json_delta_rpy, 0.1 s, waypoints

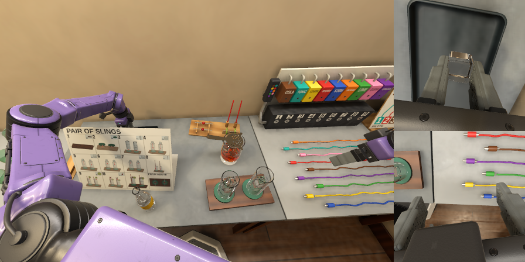R 504 -337 1118, 21 15 -97, 57 -82 0, 94. L 508 564 874, 0 0 -100, 93 37 0, 29. Base. Head 20 51. Camera 122 26 1536, 59 21 -78, 34 -94 0

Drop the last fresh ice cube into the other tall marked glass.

{"right": {"position": {"x": -0.8, "y": -0.5, "z": -0.1}, "rotation": {"roll": -0.3, "pitch": 0.3, "yaw": 0.1}}, "left": {"position": {"x": 3.7, "y": -10.4, "z": 30.7}, "rotation": {"roll": 0.0, "pitch": 0.1, "yaw": -4.2}, "grip": 0.00}, "base": {"forward": 0.1, "left": -0.1, "turn_left": 0.0}, "head": {"pan": -1.0, "tilt": 0.0}}
